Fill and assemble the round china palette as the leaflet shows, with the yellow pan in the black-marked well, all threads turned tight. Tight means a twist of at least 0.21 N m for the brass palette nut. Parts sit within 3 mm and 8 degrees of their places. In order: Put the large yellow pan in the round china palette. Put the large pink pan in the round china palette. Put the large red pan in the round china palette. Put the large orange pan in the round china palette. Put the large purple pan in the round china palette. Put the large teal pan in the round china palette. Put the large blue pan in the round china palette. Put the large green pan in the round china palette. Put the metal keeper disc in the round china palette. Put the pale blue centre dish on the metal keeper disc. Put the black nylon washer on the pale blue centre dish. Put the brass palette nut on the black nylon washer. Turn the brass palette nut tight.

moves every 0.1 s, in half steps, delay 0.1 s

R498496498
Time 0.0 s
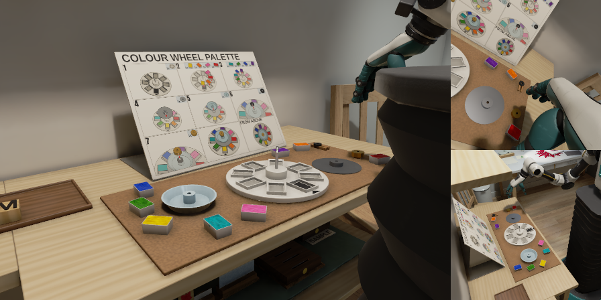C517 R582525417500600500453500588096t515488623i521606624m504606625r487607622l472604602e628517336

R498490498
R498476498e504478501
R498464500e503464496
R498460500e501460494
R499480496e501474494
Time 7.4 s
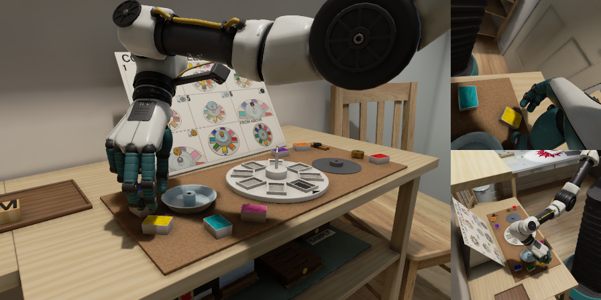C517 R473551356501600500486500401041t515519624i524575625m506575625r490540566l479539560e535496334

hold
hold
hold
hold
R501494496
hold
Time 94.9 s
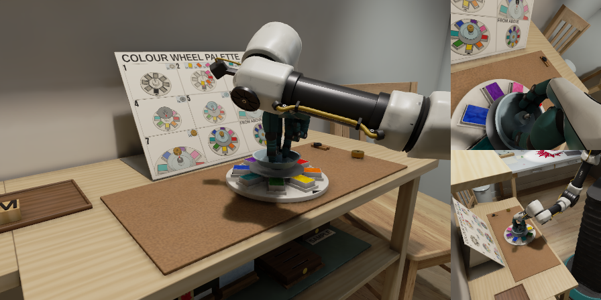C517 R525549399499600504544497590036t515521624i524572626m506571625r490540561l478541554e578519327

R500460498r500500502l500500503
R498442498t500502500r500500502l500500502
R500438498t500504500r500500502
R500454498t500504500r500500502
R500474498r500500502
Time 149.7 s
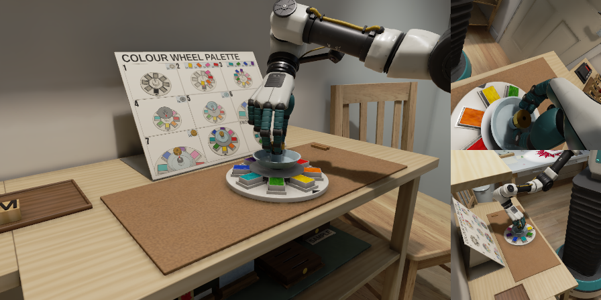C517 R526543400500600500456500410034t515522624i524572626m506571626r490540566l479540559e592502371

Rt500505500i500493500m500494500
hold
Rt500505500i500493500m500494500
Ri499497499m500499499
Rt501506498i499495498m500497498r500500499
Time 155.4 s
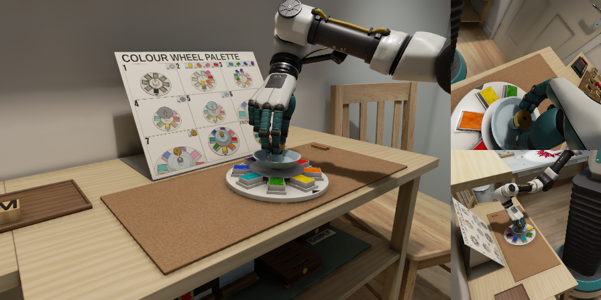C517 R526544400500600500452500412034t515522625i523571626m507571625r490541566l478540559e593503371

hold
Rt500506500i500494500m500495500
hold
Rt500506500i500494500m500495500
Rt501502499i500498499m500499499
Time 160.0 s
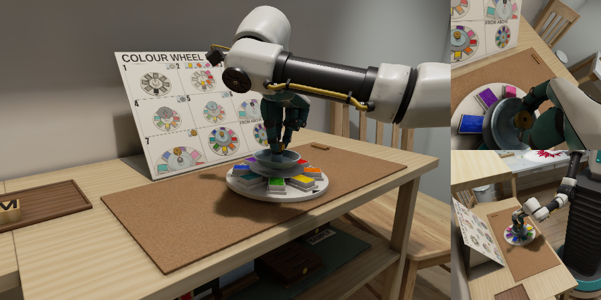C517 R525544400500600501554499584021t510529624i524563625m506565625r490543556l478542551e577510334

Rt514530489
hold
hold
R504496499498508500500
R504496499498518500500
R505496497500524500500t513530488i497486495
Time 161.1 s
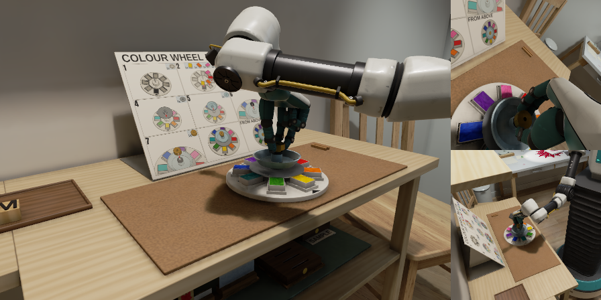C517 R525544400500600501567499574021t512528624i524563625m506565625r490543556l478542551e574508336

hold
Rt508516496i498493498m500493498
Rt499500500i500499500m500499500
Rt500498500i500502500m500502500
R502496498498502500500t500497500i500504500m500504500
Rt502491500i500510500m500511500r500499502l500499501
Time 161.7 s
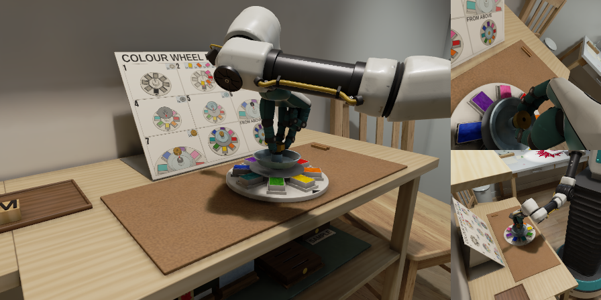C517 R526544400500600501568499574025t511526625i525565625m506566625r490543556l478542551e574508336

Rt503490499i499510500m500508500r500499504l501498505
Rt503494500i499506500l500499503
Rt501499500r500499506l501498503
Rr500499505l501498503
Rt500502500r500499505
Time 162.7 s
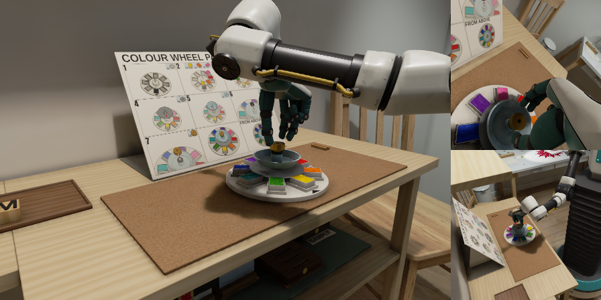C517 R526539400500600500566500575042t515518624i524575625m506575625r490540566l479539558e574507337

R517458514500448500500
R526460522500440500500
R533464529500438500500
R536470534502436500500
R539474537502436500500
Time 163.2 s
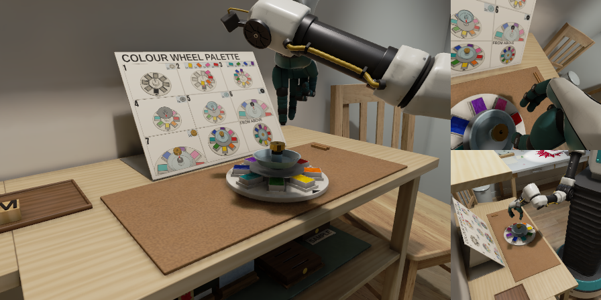C517 R531529406500600500521500598042t515518624i524575625m506575625r490540566l478539559e586514339

R539478537500436500500
R539478537500436500500
R538478535500438500500
R538478535500440500500
R532480531500444500500
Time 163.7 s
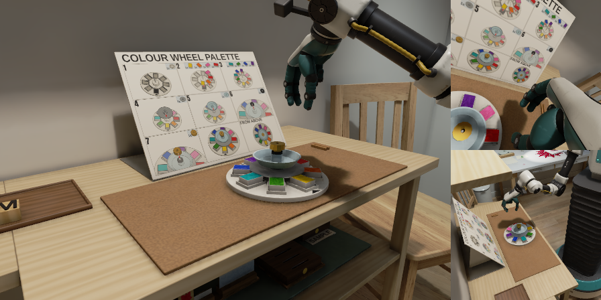C517 R540524415500600500470500595042t515518624i524575625m506575625r490540566l478539559e605517353

R528482524500454500500
R519486514500468502500
R509492506500484502500
hold
hold
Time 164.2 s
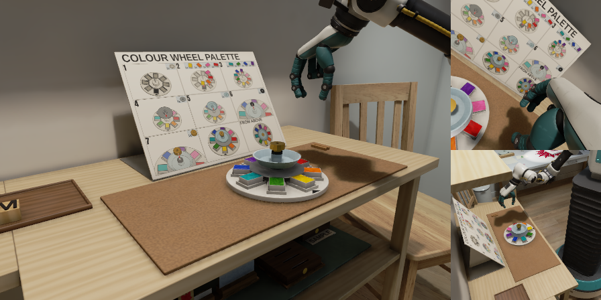C517 R547521421500600500438500579042t515518624i524575625m506575625r490540566l478539559e627508371

hold
hold
hold
hold
hold
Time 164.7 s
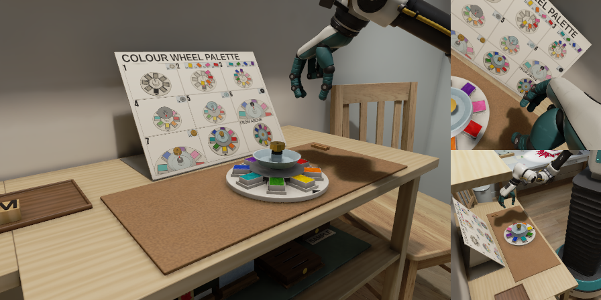C517 R546521421500600500439500579042t515518624i524575625m506575625r490540566l478539559e627508371

hold
hold
hold
hold
hold
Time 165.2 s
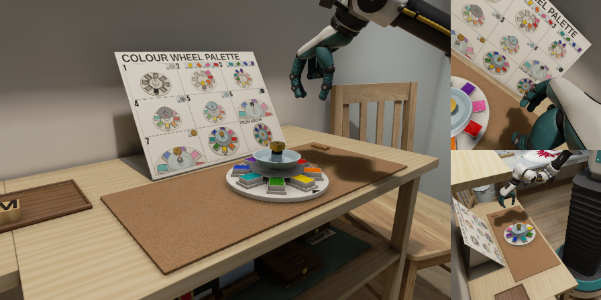C517 R546521421500600500439500579042t515518624i524575625m506575625r490540566l478539559e627508371

done
